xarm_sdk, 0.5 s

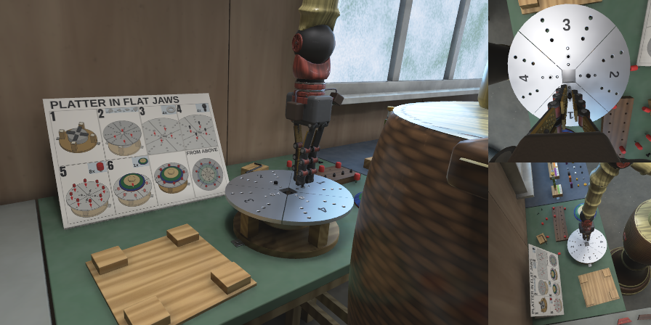R 464 -20 946, -1 0 -100, 99 12 -1, 9. Camera -98 412 1202, 85 -43 -32, -44 -90 3
arm.set_servo_cartesian([464.4, -20.1, 946.2, -179.7, 0.0, 97.0])
arm.set_gripper_position(60)

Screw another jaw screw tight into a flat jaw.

arm.set_servo_cartesian([464.4, -19.1, 942.7, -179.7, 0.0, 97.0])
arm.set_gripper_position(57)
